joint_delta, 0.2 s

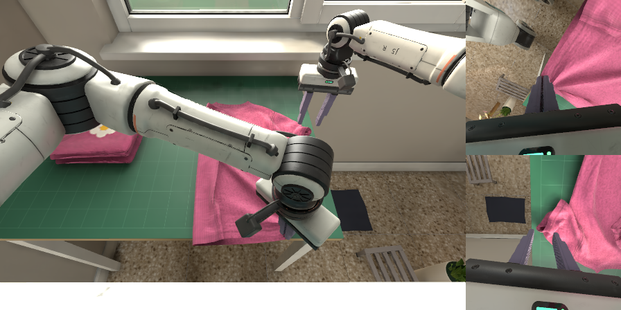R joints 83 26 -94 56 -91 81 -143, 601 -231 819, 0 1 -100, 13 99 1, 42. L joints 84 -3 -101 106 79 -74 61, 273 -117 820, 0 -14 -99, 76 64 -9, 3. Torso joints 334. Base. Head 0 55. Camera 142 0 1292, 57 0 -82, 0 -100 0

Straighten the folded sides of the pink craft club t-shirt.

R499496497499496500484500 L500500500500500500501497 B500500500
